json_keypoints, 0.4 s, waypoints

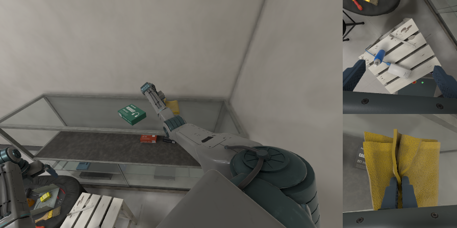R 758 -547 1072, -6 -57 -82, -45 -72 53, 6. L 725 240 990, 0 0 -100, 0 -100 0, 110. Camera 122 -58 1617, 58 -52 -62, -67 -75 0
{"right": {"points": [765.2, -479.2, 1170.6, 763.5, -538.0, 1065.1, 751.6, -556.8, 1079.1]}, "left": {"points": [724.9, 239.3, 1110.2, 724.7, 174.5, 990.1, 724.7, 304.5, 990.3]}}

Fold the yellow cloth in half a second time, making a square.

{"right": {"points": [766.0, -477.8, 1164.2, 764.1, -537.4, 1059.4, 752.7, -555.4, 1072.9]}, "left": {"points": [724.3, 239.2, 1110.4, 724.2, 174.4, 990.3, 724.2, 304.4, 990.5]}}
